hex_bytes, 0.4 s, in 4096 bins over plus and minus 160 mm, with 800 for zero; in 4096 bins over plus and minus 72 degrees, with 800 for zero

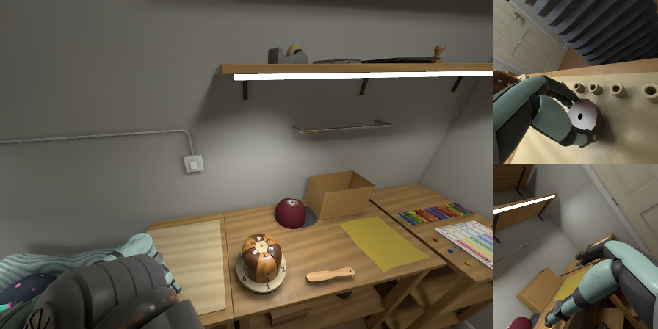R 421 464 -68, -25 2 97, 97 -6 25, 81, tips 13 -10 103, 18 89 104, 3 90 105. L -296 700 313, 0 100 -1, -91 0 42, 45, tips 12 -10 105, 17 -68 105, 3 -67 105. Base. Head 46 28. Camera 1540, -1 48 88, 100 1 0

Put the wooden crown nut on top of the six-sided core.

8008008008008008000008008008008008008008008008005025205108398B74CDA15800800800800800800800800800800800800800800
